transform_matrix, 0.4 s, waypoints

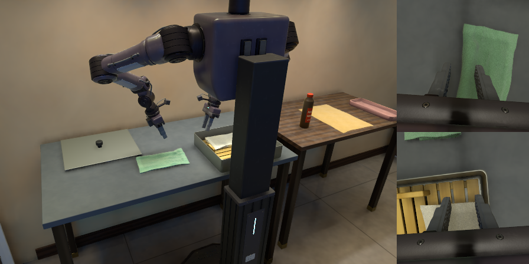R 416 -80 935, -5 35 -94, 100 -3 -7, 35. L 425 156 936, -7 -34 -94, -100 3 7, 35. Base. Camera -864 598 1630, 80 -40 -45, -43 -90 2
right matrix: 0.052 0.997 -0.055 0.416 0.938 -0.030 0.346 -0.080 0.343 -0.069 -0.937 0.935; gripper: 0.035
left matrix: -0.005 -0.997 -0.072 0.425 -0.939 0.029 -0.343 0.156 0.344 0.066 -0.937 0.936; gripper: 0.035
base: 0.000 0.000 0.000

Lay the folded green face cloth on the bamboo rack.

right matrix: 0.090 0.992 -0.086 0.411 0.937 -0.055 0.345 0.063 0.337 -0.112 -0.935 0.934
left matrix: -0.006 -0.993 -0.120 0.425 -0.941 0.047 -0.336 0.316 0.339 0.111 -0.934 0.934
